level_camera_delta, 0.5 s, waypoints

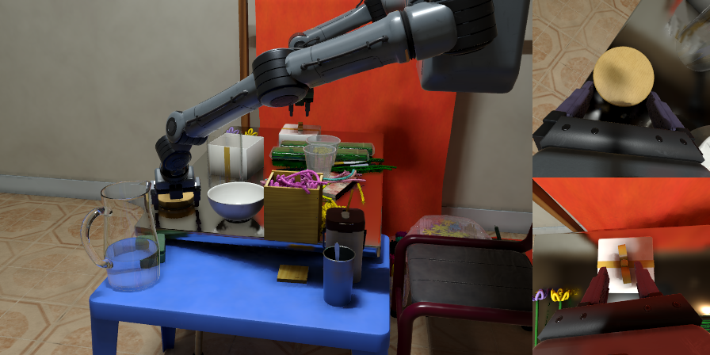R 116 501 1972, 3 83 56, 100 0 -5, 46. L -240 585 1355, -10 84 54, 98 0 19, 94. Base. Camera 1105, 0 36 93, 100 1 0

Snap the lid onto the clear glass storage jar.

R500500500 L499500503500500500497 B500500500
